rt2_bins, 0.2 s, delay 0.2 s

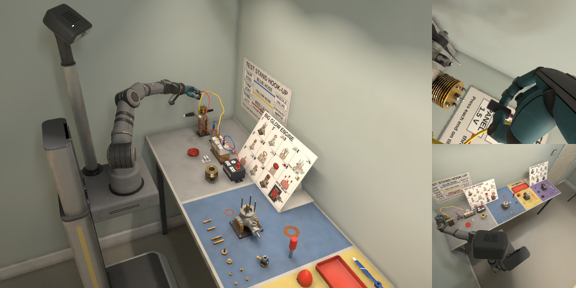R 574 400 237, 74 -52 -43, 58 81 2, 2, tips 15 28 90, 17 47 92, 5 39 52. Base. Camera -76 -1192 1108, 35 75 -57, 91 -41 2

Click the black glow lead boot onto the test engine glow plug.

0 132 125 122 125 119 129 255 128 128 128 128 128 128 128 128 128 128 128 128
